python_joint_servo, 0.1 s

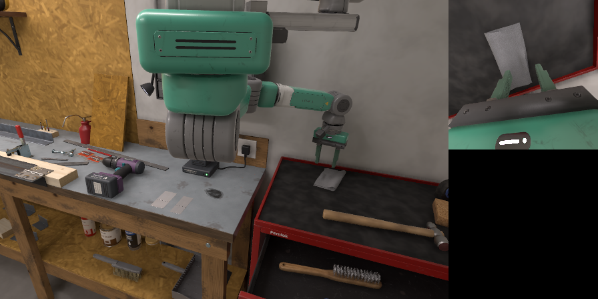R joints -77 88 98 70 -91 -82 -46, 450 416 125, 0 0 -100, -80 60 0, 50. Torso joints 399. Base. Camera -7 -474 585, 8 91 -41, 100 -8 2
arm.servo_j([-1.346, 1.543, 1.713, 1.229, -1.591, -1.425, -0.809])
arm.gripper.move(0.050)
torso.move(0.399)
base.move(0.000, 0.000, 0.000)

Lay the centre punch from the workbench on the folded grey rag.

arm.servo_j([-1.417, 1.557, 1.711, 1.385, -1.581, -1.429, -1.000])
arm.gripper.move(0.046)
